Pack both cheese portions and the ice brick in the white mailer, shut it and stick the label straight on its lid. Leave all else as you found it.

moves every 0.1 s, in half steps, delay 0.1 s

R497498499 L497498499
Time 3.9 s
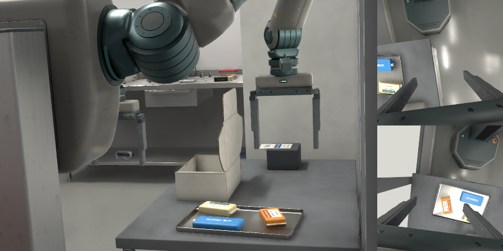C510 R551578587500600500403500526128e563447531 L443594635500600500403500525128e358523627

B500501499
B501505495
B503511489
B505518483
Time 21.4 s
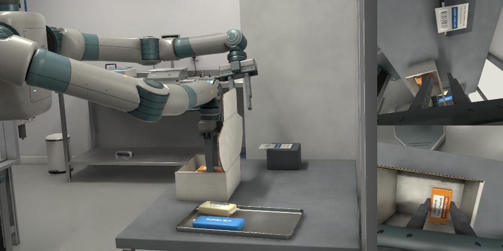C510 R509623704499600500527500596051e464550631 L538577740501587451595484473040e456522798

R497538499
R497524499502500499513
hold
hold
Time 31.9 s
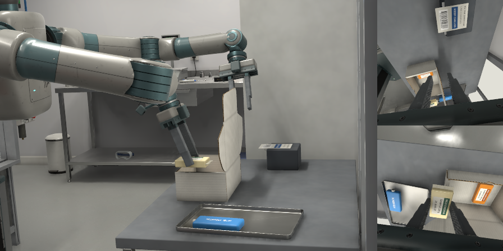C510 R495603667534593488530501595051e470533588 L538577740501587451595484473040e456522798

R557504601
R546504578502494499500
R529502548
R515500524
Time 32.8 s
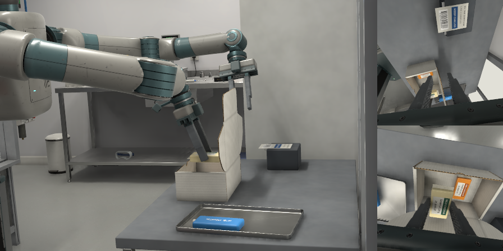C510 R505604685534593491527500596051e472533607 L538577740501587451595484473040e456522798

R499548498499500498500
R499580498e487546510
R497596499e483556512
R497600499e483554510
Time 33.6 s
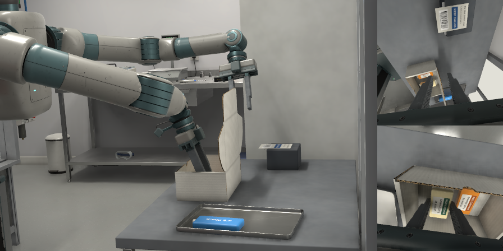C510 R506625685535593490527500596051e469545610 L538577740501587451595484473040e456522798

R497522499500500500513
hold
hold
hold
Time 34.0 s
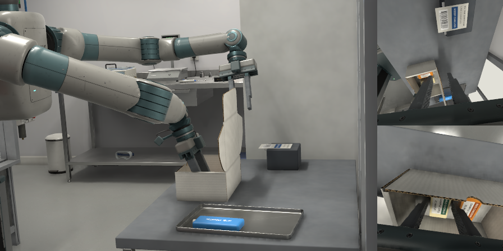C510 R506630685535593490527500596064e468548610 L538577740501587451595484473040e456522798

R498500496
hold
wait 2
R495466502
R489430505
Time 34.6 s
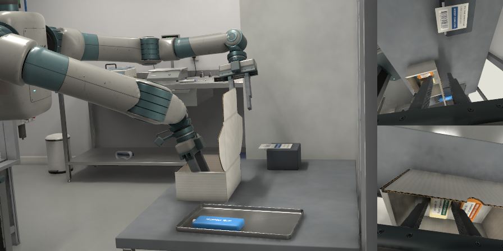C510 R506631685535593490527500596064e467548610 L538577740501587451595484473040e456522798

R487390510e520442500
R482368508e523428496
R478364490501502502500e522424481
R473374464502502505503e518432457
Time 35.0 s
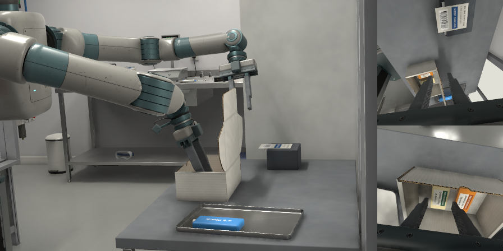C510 R504618686535593490527500596064e470542610 L538577740500587451595484473040e456522798

R472412423503504512500e508452417
R470450386505504515500
R470482362506506517500
R471498349506506517500
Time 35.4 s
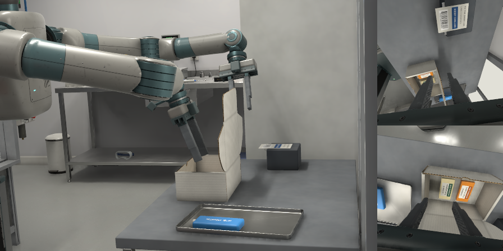C510 R501602678532594491528499596067e472533599 L538577740501587451595484473040e456522798

R474504345506506517500e464498349
R480504344504506518504
R491502346505506520500
R503502347505506520500
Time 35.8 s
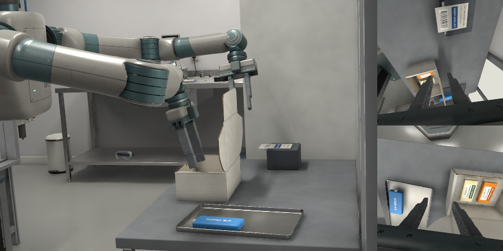C510 R497603655523597494531499595071e467533576 L538577740500587451595484473040e456522798

R519502349506506519500
R531502352506506519503
R540504352506506519500e451482410
R545508357506506519500e455486426
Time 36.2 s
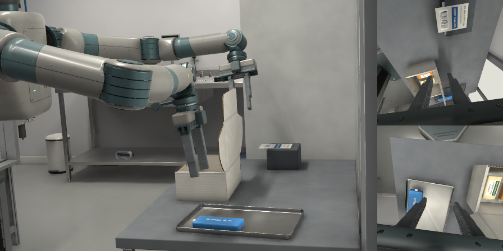C510 R500603630511599497534499594074e457531553 L538577740501587451595484473040e456522798

R540520365506506517500e459494439
R532536382507506515500
R520550414
R512556444502502505500
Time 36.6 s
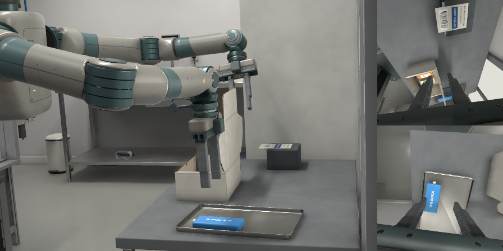C510 R506606612502600499537500593074e452530545 L538577740501587451595484473040e456522798

R503544472
hold
hold
hold
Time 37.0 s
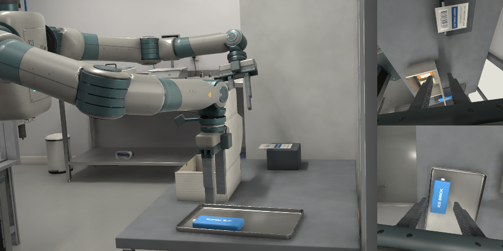C510 R508613605500600501537500593074e450533543 L538577740501587451595484473040e456522798

hold
hold
R500518500
R500536500500500500497
R498558501
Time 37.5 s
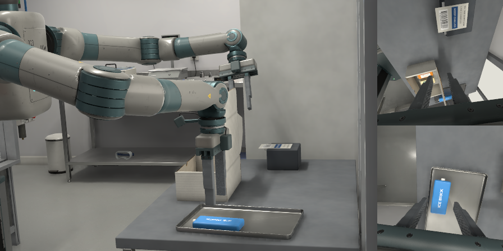C510 R508614605500600500537500593074e449534543 L538577740501587451595484473040e456522798

R498566501499500498500
R498566501
R498560501
R499542503
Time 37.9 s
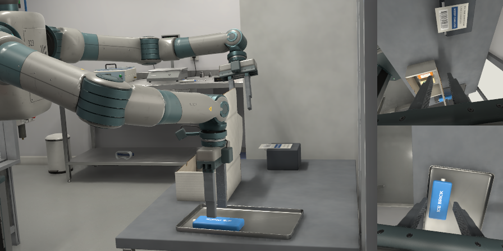C510 R508623605500600500537500593071e449539545 L538577740501587451595484473040e456522798

R501528508e507512516
R504514514
R506508517
R505506515
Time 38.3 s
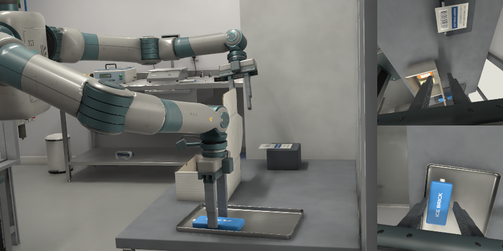C510 R508629607500600500537500593071e450542547 L538577740501587451595484473040e456522798

R503508512
R500512504
R498512501
hold
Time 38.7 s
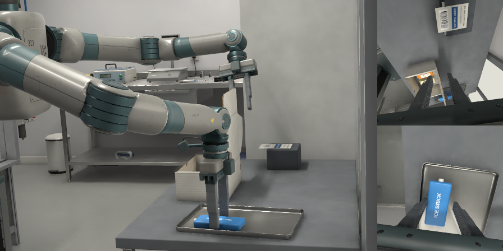C510 R509631608500600500537500593071e451543549 L538577740501587451595484473040e456522798

hold
hold
R497498499500500500481
hold
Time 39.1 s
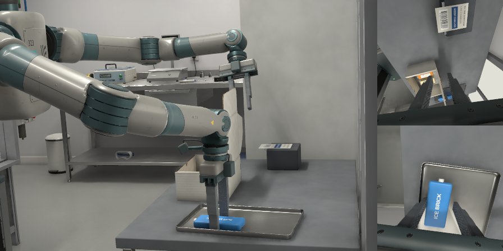C510 R509632608500600500537500593071e451543549 L538577740501587451595484473040e456522798

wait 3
R497498499500500500494
hold
hold
R497466499
R496434500
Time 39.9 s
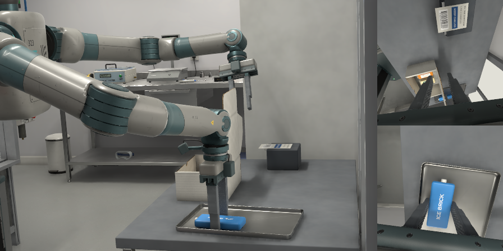C510 R509632608500600500537500593057e451543549 L538577740501587451595484473040e456522798

R493408508500490500500
R483400516500476500500
R473406528500462500500e514450496
R466412535500454500500
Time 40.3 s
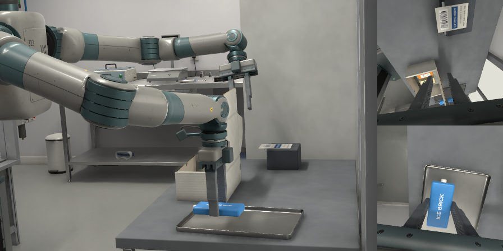C510 R508619610501600500531500595057e451536547 L538577740501587451595484473040e456522798

R464422541498450501500
R463430543499448503500
R468444541501448502500
R468460541501448502500
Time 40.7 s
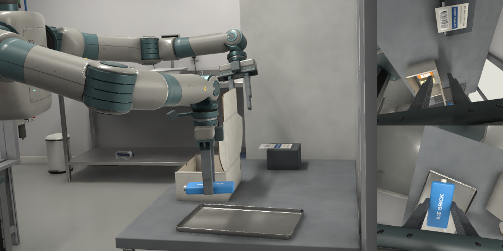C510 R503609615501600500509500600057e453531547 L538577740501587451595484473040e456522798

R464474551500448500500
R456482568500448500500
R446488588500448500500e533494549
R439492602500448500500
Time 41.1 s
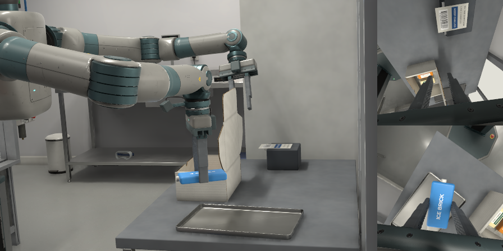C510 R498604623500600500481500598057e455529549 L538577740501587451595484473040e456522798

R442494603500448500500
R450496597500448500500
R464498591501448502500
R475500590501448502500
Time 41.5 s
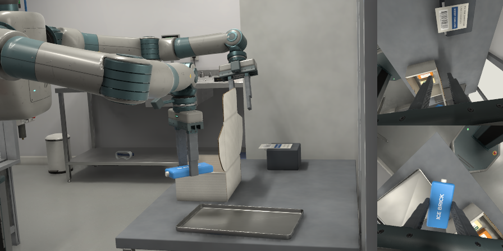C510 R490603638500600499455501589057e461529559 L538577740500587451595484473040e456522798

R489500602501448502500
R505502617502448499500
R522502631502448499500
R538504637501450497500e539500638
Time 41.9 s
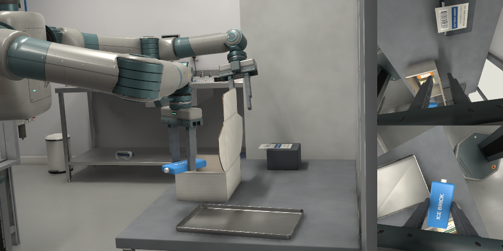C510 R488604656499600500430500571057e468530576 L538577740501587451595484473040e456522798

R549504638501450497500e534498647
R558504636501450497500e527496650
R560504631502450499500e517496644
R559504620502452499500e510498643
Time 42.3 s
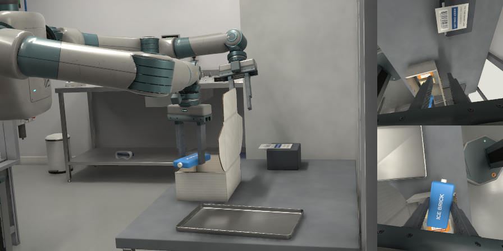C510 R494605675499600499415500553057e472529593 L538577740501587451595484473040e456522798

R551504602501460497500e503496622
R540502578501468497500
R525500550
hold
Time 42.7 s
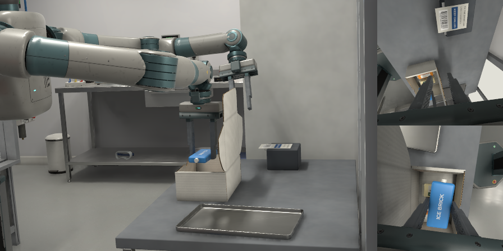C510 R503606693499600499405499530057e473528615 L538577740501587451595484473040e456522798

hold
R500496500502498499500
hold
hold
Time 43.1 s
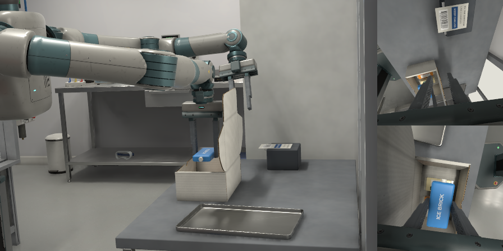C510 R505606695500600500404500527057e473528617 L538577740501587451595484473040e456522798

hold
R497528497
R497558497
R494586496
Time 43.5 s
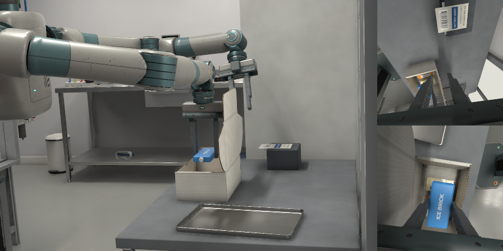C510 R505607695500600500404500527057e473529616 L538577740501587451595484473040e456522798

R496594495499500498500
R497586497
R497570497
R495548498
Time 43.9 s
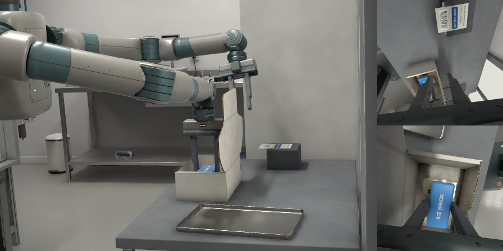C510 R504622695500600500404500527057e471537618 L539577740501587451595484473040e456522798

R497528497502500499513
hold
hold
hold
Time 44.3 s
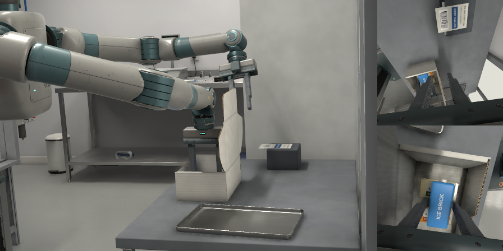C510 R504627695500600500404500527070e469541619 L538577740501587451595484473040e456522798

hold
hold
R495464498e508476503
R494428496
R491388491
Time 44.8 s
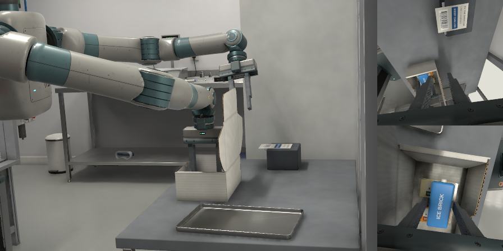C510 R504625695500600500404500527070e470541618 L538577740501587451595484473040e456522798

R485370476500500500490
R474372448504500498500
R465384419507500497491e511442389
R457404392510500498500e501450352
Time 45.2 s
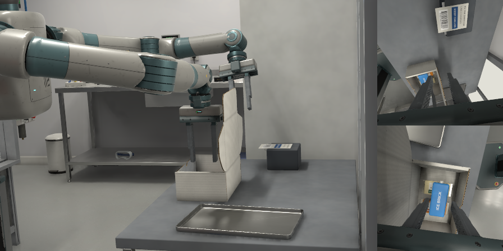C510 R502606691501600501404501527051e472531612 L538577740500587451595484473040e456522798

R454418374513500499492
R455426367513500499500
R460426364513500499497
R473420367513500499500
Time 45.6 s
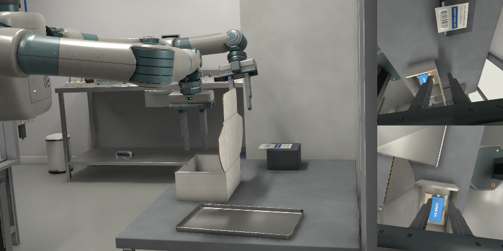C510 R496594673503600508404501527040e472524589 L538577740500587451595484473040e456523798

R487414370514498498500
R507406376514498496500
R529404386514500496500
R559414412510500498500e469456433
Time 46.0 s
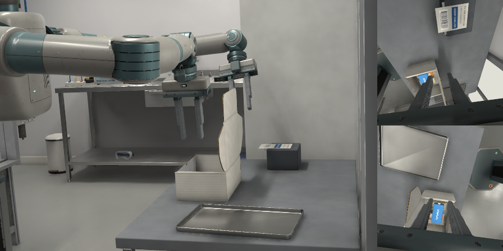C510 R495581654505599515404501527040e465519565 L538577740501587451595484473040e456523798

R583430440508500499500
R591452472
R582472491
R555486501
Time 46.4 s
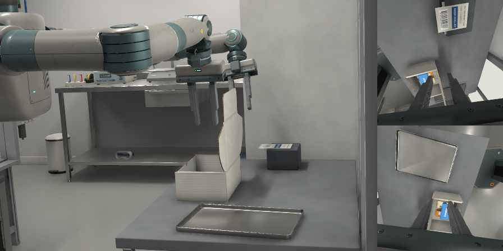C510 R508570645506598520404500526040e462512558 L538577740501587451595484473040e456523798

R529494500
hold
hold
hold
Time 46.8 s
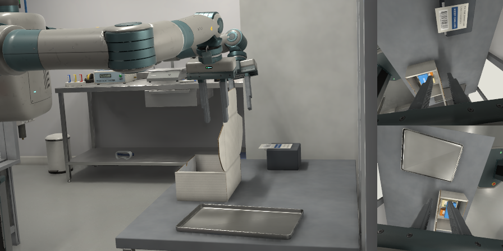C510 R512569645506598520404500527040e463512560 L538577740501587451595484473040e456523798

hold
hold
hold
R499522503500500500494 L493518485502500505494
R500546509500500500488 L490540474503500512488
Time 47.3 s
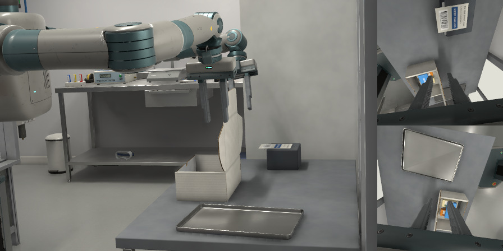C510 R512569645506598520404501527038e463512560 L538577740501587451595484473040e456523798

R501570513 L487562462506500517500
R504578514501500502496 L487572457507500521496
R503574512 L487568462506498519500e537522446
R502560510 L489556466506498517500
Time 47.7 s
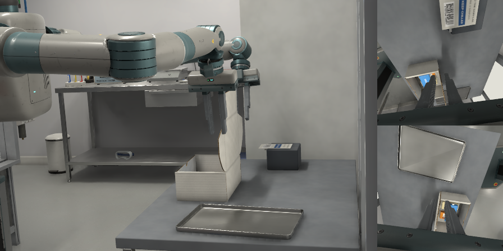C510 R513581648505598520404500527024e464519562 L537587734491588453596495473024e461527791

R499540507 L490534478
L492518488502500505500
hold
R497500499500500500476 L497500497502500499476
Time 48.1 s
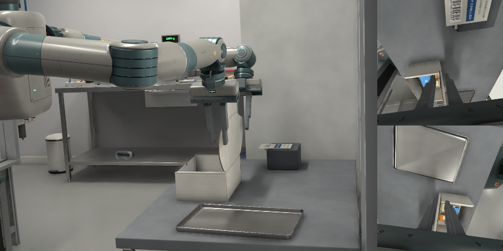C510 R513586649505598520404500527024e464521563 L536592732488588454596500474024e462528788

hold
hold
hold
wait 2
R491498500500512500500 L491496500500490500500
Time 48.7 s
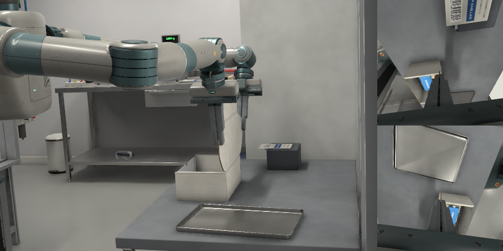C510 R514586649505598520404500527002e464521563 L536592732488588455597500474002e462528788

R483496501500524500500 L483496501500476500500
R476496506500540500500 L472496502500460500500
R469496510500554500500 L464496503500448500500
R465496516500564500500 L457496502500438500500
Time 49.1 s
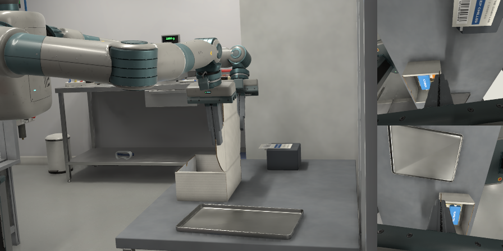C510 R512586649508598519408500539002e464521562 L534592732494588453599500487002e459528793

R465496520500572500500e506498513 L453496497500430500500e433494574
R465496525501576502500 L450496492501424502500e431486571
R469498527501578502500 L450498487501422502500
R472498530501578502500 L450498481501422502500
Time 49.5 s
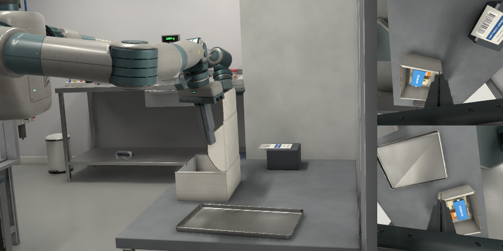C510 R506586653516598514432500573002e465522564 L527592732514588455596500529002e445527808

R475498531500578500500 L452498478501424502500
R478498534500580500500 L454498472501424502500
R482496537500580500500 L457496469501424502500
R486496537500578500500 L462496465501424502500
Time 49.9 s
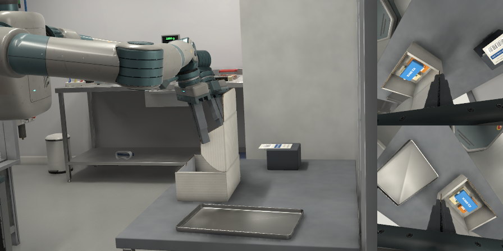C510 R503586658519598507463500593002e467522570 L521592729529588463579500561002e440526812

R491498537500574500500e521502565 L467498462500426500500
R494498536501570497500e519502566 L472498462497430499500
R496500535500566496500 L475500463498434496500
R493502534500560489500 L475504465497442493500
